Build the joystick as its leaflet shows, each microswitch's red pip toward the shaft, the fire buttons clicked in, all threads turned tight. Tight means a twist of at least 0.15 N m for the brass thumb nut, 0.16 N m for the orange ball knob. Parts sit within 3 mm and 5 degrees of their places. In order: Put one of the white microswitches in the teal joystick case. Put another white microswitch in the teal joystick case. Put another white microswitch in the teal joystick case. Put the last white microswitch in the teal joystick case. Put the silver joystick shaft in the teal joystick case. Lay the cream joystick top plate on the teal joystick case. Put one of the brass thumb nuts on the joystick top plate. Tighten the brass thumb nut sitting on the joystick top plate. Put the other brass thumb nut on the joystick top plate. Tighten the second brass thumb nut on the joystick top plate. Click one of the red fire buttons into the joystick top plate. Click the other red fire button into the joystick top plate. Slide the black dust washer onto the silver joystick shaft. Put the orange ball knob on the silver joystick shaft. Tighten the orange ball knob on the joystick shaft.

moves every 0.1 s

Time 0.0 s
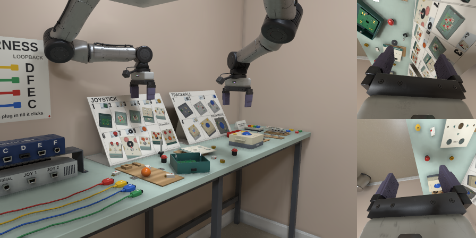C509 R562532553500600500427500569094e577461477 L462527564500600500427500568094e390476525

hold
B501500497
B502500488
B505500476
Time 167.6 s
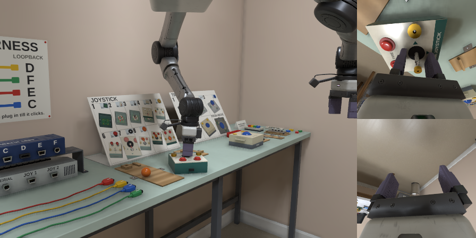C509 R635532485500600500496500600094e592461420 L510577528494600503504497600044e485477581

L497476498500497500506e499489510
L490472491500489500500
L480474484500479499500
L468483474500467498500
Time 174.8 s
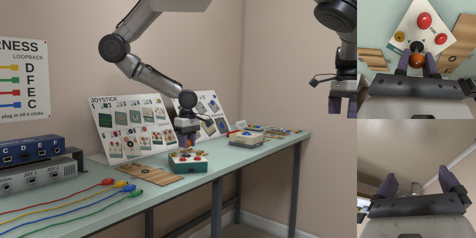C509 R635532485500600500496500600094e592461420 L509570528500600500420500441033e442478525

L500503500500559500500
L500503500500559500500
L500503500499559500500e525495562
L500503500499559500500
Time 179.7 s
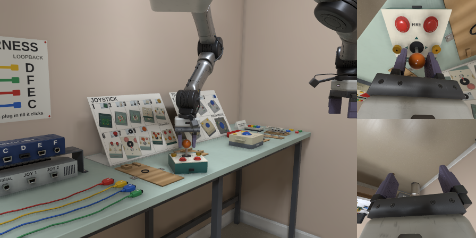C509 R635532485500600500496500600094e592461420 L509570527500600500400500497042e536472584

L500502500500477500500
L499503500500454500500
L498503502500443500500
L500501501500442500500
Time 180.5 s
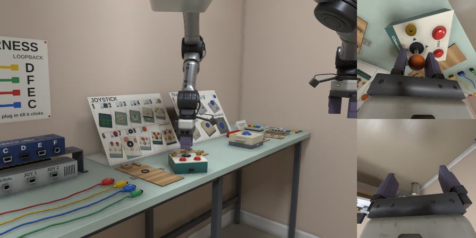C509 R635532485500600500496500600094e592461420 L509571528500600500491500400042e516472589

L500500500500443500500
L500500500500443500500
L500500500500442500500
L499500499500442500500
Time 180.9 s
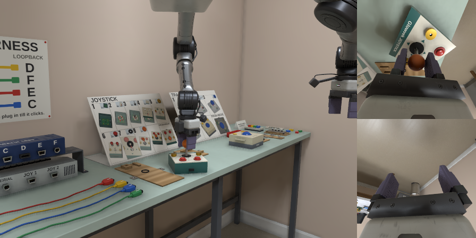C509 R635532484500600500496500600094e592461420 L509571528499600500567501426042e506472589

L500500500500443499500
L500500500500443499500
L500500500500443500500e480501496
L500500500500443500500
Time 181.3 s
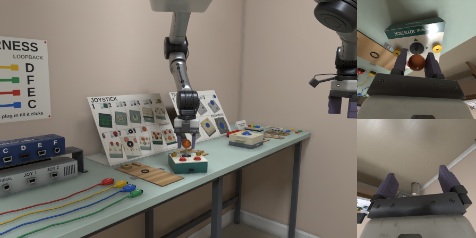C509 R635532485500600500496500600094e592461420 L509571528500600500600500499042e497471588

L500500500500442500500
L499500500500442500500
L500500500500443500500
L500501499501443500500
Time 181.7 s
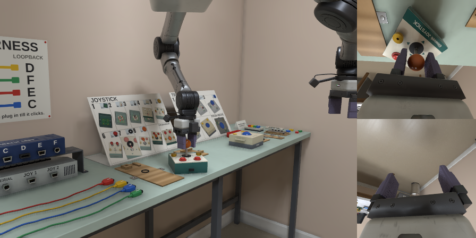C509 R635532485500600500496500600094e592461420 L509571528500600500568500573042e486472586

L500501500501443500500
L499500500500443500500
L500500500500443499500e470501484
L500500500500442499500
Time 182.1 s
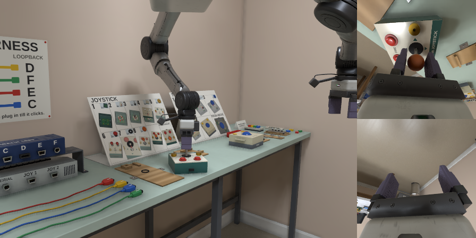C509 R635532485500600500496500600094e592461420 L509571528500600500493500600042e474473579

L500500499500442500500
L499500500500443500500
L500500500500443500500
L500500500501443500500e466504459
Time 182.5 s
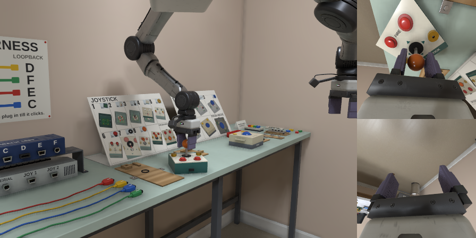C509 R635532485500600500496500600094e592461420 L509571528500600500421500562042e459474567

L500500500501443500500
L500501500501443500500
L500501499500443499500e473506444
L500500499500443499486
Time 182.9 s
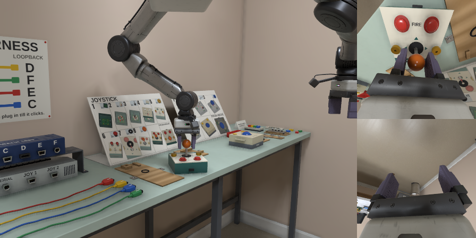C509 R635533485500600500496500600094e592461420 L509572528500600500401500484042e446476546

L500500500501443500500e485507438
L500500500501447500500
L501500500501465500500
L500500500500485500500
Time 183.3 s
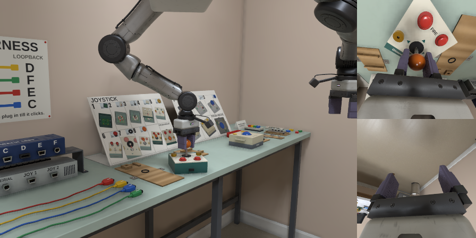C509 R635532484500600500496500600094e592461420 L508571528499600500430500429033e442478524

hold
L501500500500503500494
L501500500500523500500e501497527
L501500500500544500500
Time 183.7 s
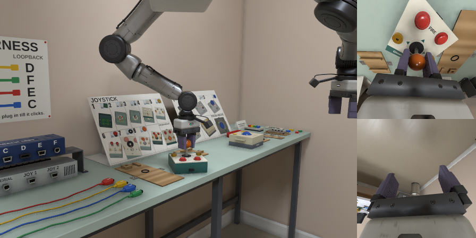C509 R635532484500600500496500600094e592461420 L509571528499600500417500444033e442478526

L500500500500556500500e511493565
L500500500500558500500
L500500500499559500500
L500500500499559500500e529494557
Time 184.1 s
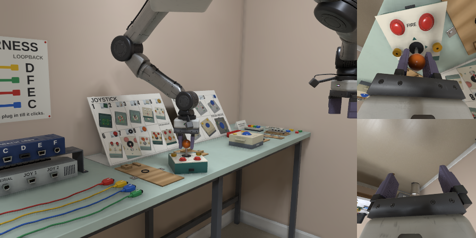C509 R635532485500600500496500600094e592461420 L509571528500600500403500524033e449476551

L500500500500559500500
L499500500500558500500
L499500500500557501500e538496541
L499500500500558501500
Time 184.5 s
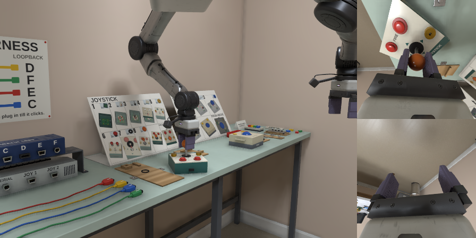C509 R635532485500600500496500600094e592461420 L509572528501600501453500588033e462473571

L499500500500558501500
L499500500500558501500
L499500500500558501500
L500501500500558501500
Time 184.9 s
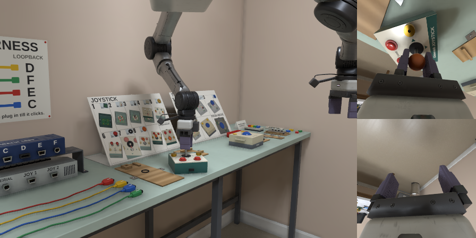C509 R635532485500600500496500600094e592461420 L509572528501600500534500594033e477472581

L500501500500558501500
L500501500500557501500
L500501500500557500500
L499501500500558500500
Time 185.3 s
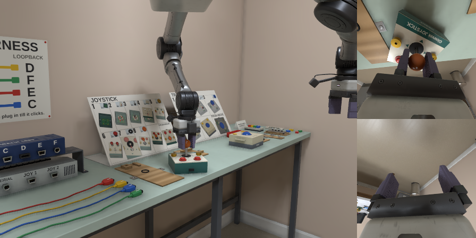C509 R635532485500600500496500600094e592461420 L509572528501600500592500539033e489472586

L499501500500558501500
L500501500500558501500
L499501500500558501500
L499501500500558500500
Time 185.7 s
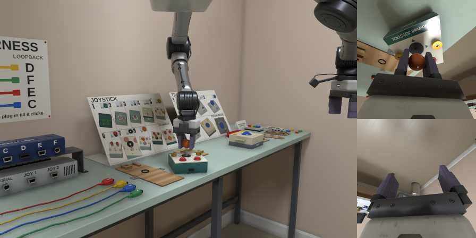C509 R635532485500600500496500600094e592461420 L509572528501600500590499457033e499471589

L499501500501558501500e527501502
L499501500501558501500
L499501500501558501500
L499501500500558501500
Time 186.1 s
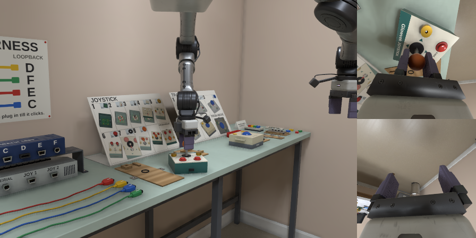C509 R635532484500600500496500600094e592461420 L509572528501600500529500404033e509471589

L499501500501558501500
L500501500501558501500
L500501500500558500500
L500501500500559500500
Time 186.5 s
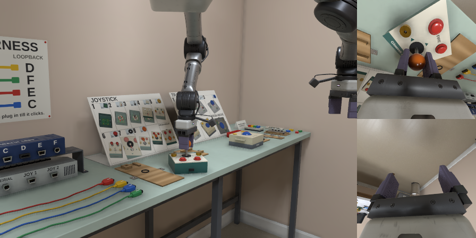C509 R635532485500600500496500600094e592461420 L508572528500600500449500414033e519472589

L500501499500559500500
L500501499501558501510
L500501499500558501509e535502488
L500501498500554501500
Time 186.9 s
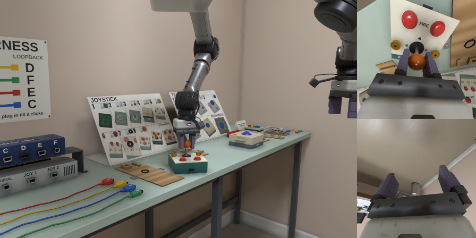C509 R635532485500600500496500600094e592461420 L509572528500600500402500481033e531472585

L500501498500535501500
hold
L500500500500502500500
hold
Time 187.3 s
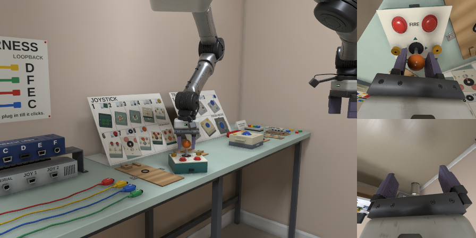C509 R635532485500600500496500600094e592461420 L509572528500600500400500502042e537472583

hold
hold
L500500499500477500500
L500500499500454500500
L499499500500443500500
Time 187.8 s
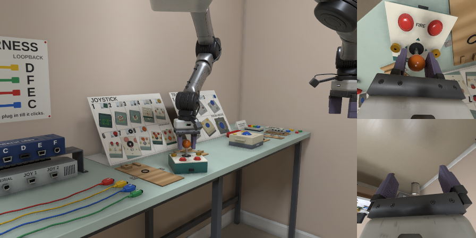C509 R635532485500600500496500600094e592461420 L509572528500600501404500471042e532472585

L500499500500442500500
L500500500500442500500
L500500500500443499500
L500500500500443499500
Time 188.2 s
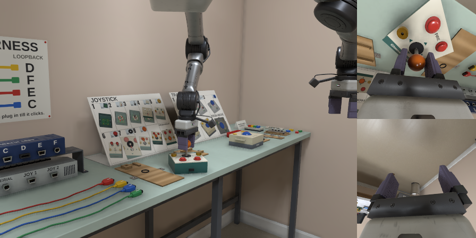C509 R635532485500600500496500600094e592461420 L509572528500600501457500410042e520472588

L500500500500443499500
L500500500500443500500
L500499500500443500500
L500499500500442500500
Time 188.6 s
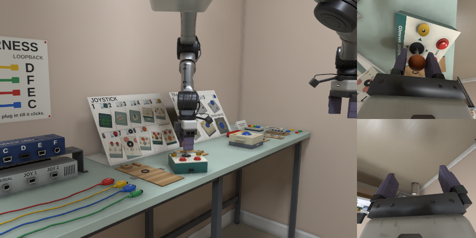C509 R635532485500600500496500600094e592461420 L509572528499600500537501407042e509472589

L500500500500442500500
L500500499500443499500
L500500499500443499500
L500500499500442500500e480501497
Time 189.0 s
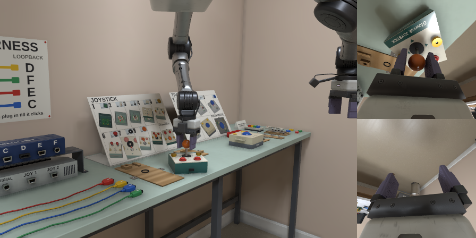C509 R635532485500600500496500600094e592461420 L509572528500600500593500464042e499472588

L500500500500442500500
L501500500500443500500
L499499500500443500500
L500500500500443500500
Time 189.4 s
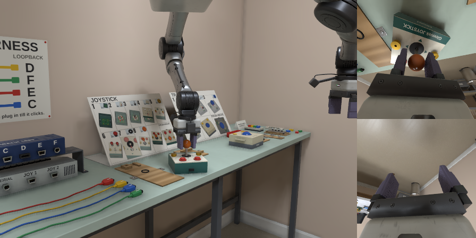C509 R635532485500600500496500600094e592461420 L509571528500600500589500545042e490472587

L500500499501442500500
L500500500501442500500
L500499500500443500500
L500500500500443499500
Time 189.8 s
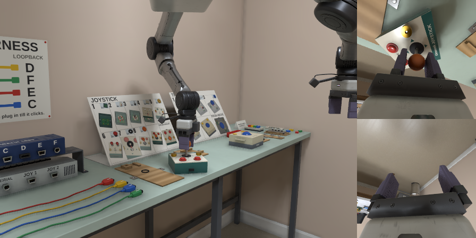C509 R635532485500600500496500600094e592461420 L509571528499600500528500596042e478472582

L500500500500443499500e469502480
L500500499500443500500
L501500500500443500500
L500500499500442500500
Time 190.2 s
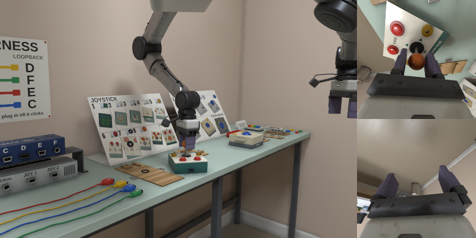C509 R635532485500600500496500600094e592461420 L509571528500600500448500585042e464473572

L499500500501443500500e464504461
L500500500501443500500
L501500500501443500500e469505451
L500500499500443499500
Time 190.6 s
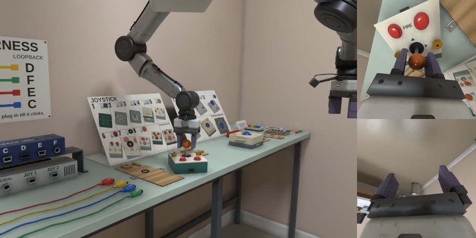C509 R635532485500600500496500600094e592461420 L509571527499600500402499519042e450475554

L500500500501443499486e477505442
L500500499501443500500
L501500499500447500500
L500500499500465500500
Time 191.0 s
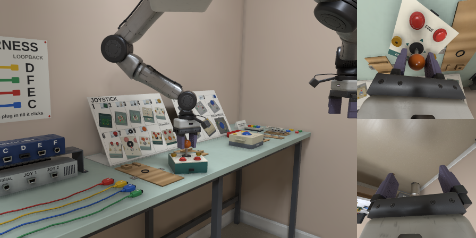C509 R635532484500600500496500600094e592461420 L509571527500600500418500442042e442478529

L499500500501485500500
L501499501501496500500
L501500501500503500500e500500507
L501500501500523500494e502497531
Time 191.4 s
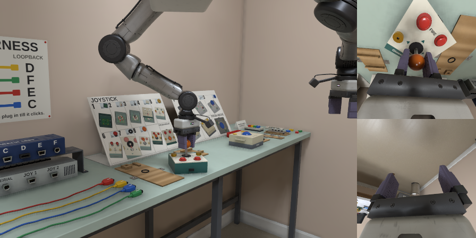C509 R635533484500600500496500600094e592461420 L509571527499600500426499432033e442478525

L501500501500545499500
L501500500500556499500e513493563
L501500500500558500500
L502500500500559500500
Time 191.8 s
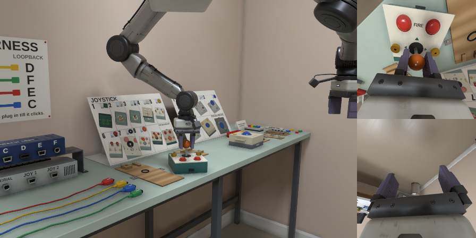C509 R635533485500600500496500600094e592461420 L509571527499600501400499496033e447476547

L502500500499559500500e530494556
L501500500499560499500
L501500500499559499500
L501500499499559499500
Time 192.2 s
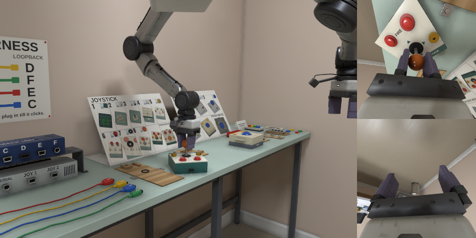C509 R635532485500600500496500600094e592461420 L509571528500600501430499572033e460474568

L502500499499559500500e540497535
L501500499499559500500
L501500499499559500500
L501500498499559500500
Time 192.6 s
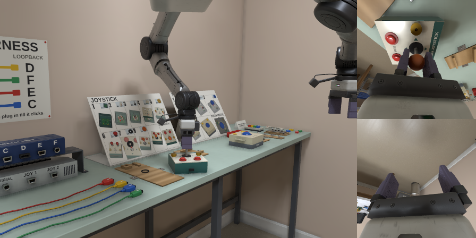C509 R635532485500600500496500600094e592461420 L509571528500600501507499600033e475473580

L501500498499558500500
L500500498499558500500
L500500499499558500500
L500500499499558501500
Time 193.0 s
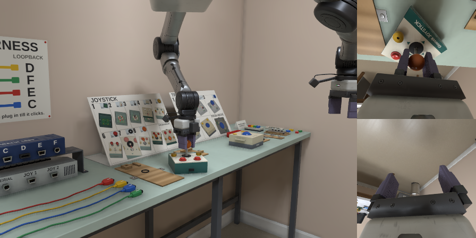C509 R635532485500600500496500600094e592461420 L509571528500600501579499561033e487472586

L500500499500558501500
L499500499500558500500
L499500499500558500500
L499500500500558501500
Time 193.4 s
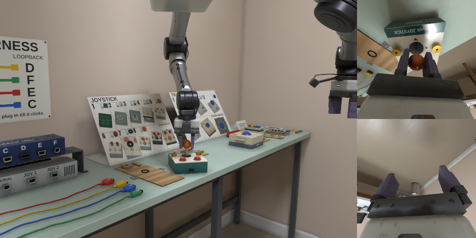C509 R635532485500600500496500600094e592461420 L509571527501600501598499482033e497472588

L500500500500558501500e528499504
L499500500500558501500
L500500500500558501500
L500500500500558501500
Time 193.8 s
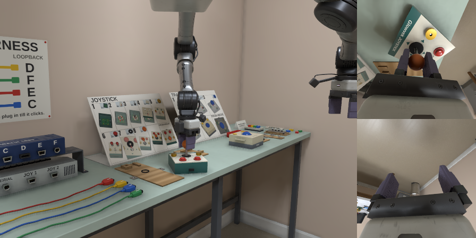C509 R635532485500600500496500600094e592461420 L509571527500600500553500415033e508472589

L500500500500558500500
L500500500500558500500
L500500500500558500500
L500500501500558500500
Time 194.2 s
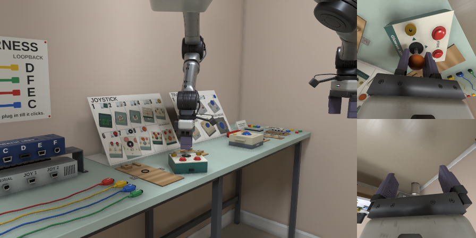C509 R635532485500600500496500600094e592461420 L509571527500600500473500404033e518472588

L500500500500558500500
L501500500500558500500
L501500500500558500510
L501500500500558500500e534501489
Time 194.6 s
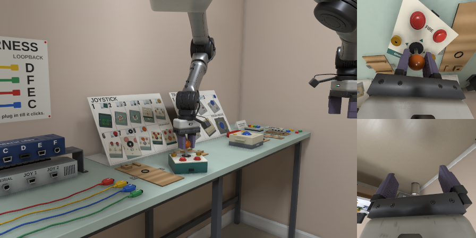C509 R635533485500600500496500600094e592461420 L509571527500600500410500456033e529472586

L501500500500554500500
L501500500500535500500
L500500500500514500500
hold
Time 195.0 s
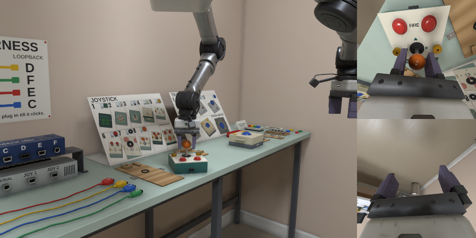C509 R635532485500600500496500600094e592461420 L509571528500600500400500506043e538472582

hold
hold
hold
L500500499500477500500
L500500499500454500500
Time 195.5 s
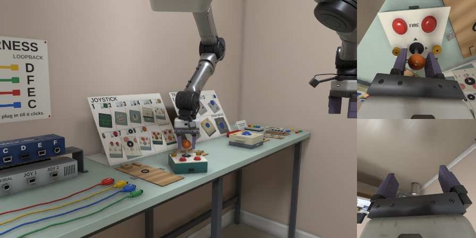C509 R635532485500600500496500600094e592461420 L509571527500600500400500495043e536472583

L499500501500442500500
L500500501500442500500
L500500500500442500500
L500499500500442499500
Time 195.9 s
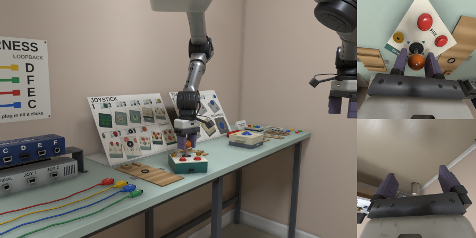C509 R635532485500600500496500600094e592461420 L509571527499600500436500423043e523472588

L500499500500442499500
L500500500500442500500
L500500500500442500500
L500500500500443500500
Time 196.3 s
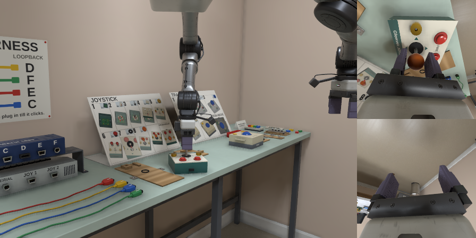C509 R635532485500600500496500600094e592461420 L509571527500600500514500401043e512472589

L500500500500443500500
L500500500500442500500
L500500500501442500500
L500499500501442500500e480501498
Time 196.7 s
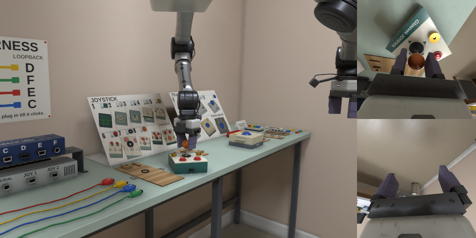C509 R635532485500600500496500600094e592461420 L509571528499600500583501444043e502472589

L500500499500442499500
L500500500500442499500
L499500500500442500500
L500499500500443500500
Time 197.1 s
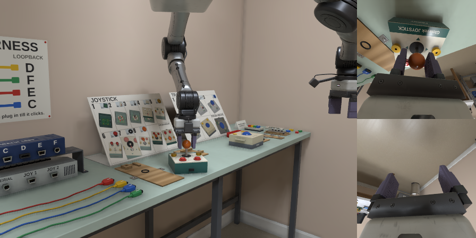C509 R635532485500600500496500600094e592461420 L509571527500600500597500523043e493472587

L500499500500443500500
L500500500500442500500
L500500500500442500500
L500500500501442500500
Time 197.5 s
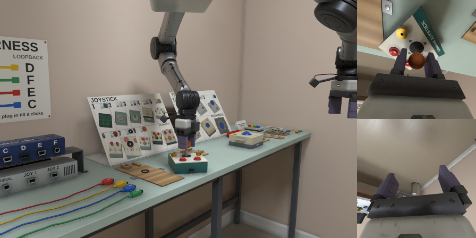C509 R635532485500600500496500600094e592461420 L509571527500600500548500588043e481472584

L500500500501442500500e471502484
L500500499500442500500
L500500500500443499500
L500500500500443499500
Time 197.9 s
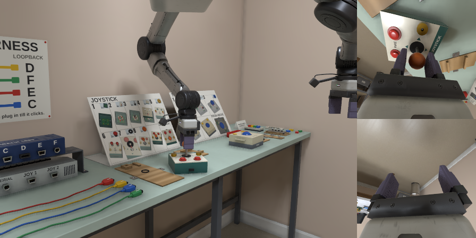C509 R635532485500600500496500600094e592461420 L509571527500600500468500595043e468473576

L500500500500442500500
L500500500500442500485e465504462
L500500500501442500500
L500500500501446500500
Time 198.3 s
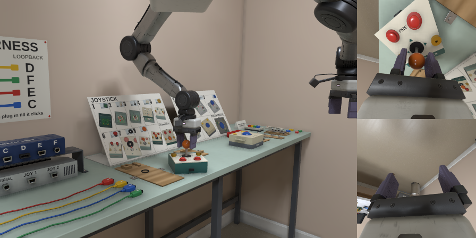C509 R635532485500600500496500600094e592461420 L509571528500600500408500539043e453475560

L500500499500465500500
L500500500500486500500
L500500501501497500500
L500500500501502500500e502499504
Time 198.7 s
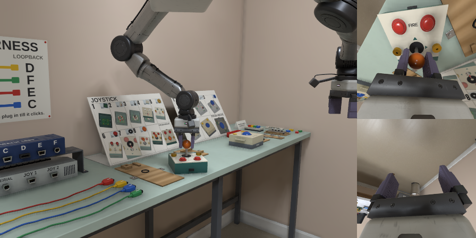C509 R635532485500600500496500600094e592461420 L509571528499600500400499508034e448475551

L500500499500521500493e512497523
L500500500500542500504
L501500501500554500500
L501500500500556500500
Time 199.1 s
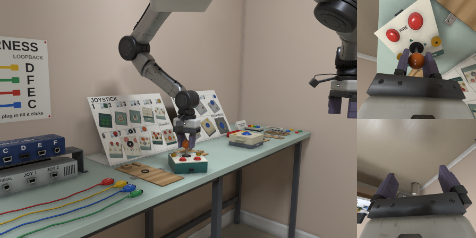C509 R635532485500600500496500600094e592461420 L509571527500600501416499554034e456474563

L501500500499556500500e537496539
L500501500499556500500
L500501500499556500500
L500501499500555500500
